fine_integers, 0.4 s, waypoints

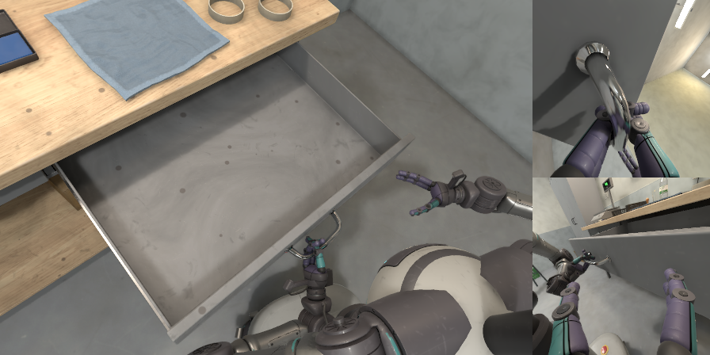R 242 -126 831, 35 93 -11, 91 -37 -18, 83, tips 0 -50 96, 8 49 97, -8 49 97. L 219 107 812, 86 -19 47, -50 -19 84, 0, tips 0 -18 85, 8 19 85, -8 17 87. Camera 97 375 1434, 38 -31 -87, -35 -92 18
24170,-12600,83060,-16219,-9163,-12765,8320,0,-4984,9609,760,4899,9687,-760,4899,9687,21861,10701,81162,10364,6094,14744,0,0,-1795,8496,760,1925,8528,-760,1661,8730

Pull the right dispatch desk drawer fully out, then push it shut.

23932,-12691,83126,-16192,-9171,-12795,8320,0,-4982,9610,760,4898,9687,-760,4898,9687,21598,10638,81154,10352,6194,14702,0,0,-2870,7253,760,2625,7858,-760,2698,7805
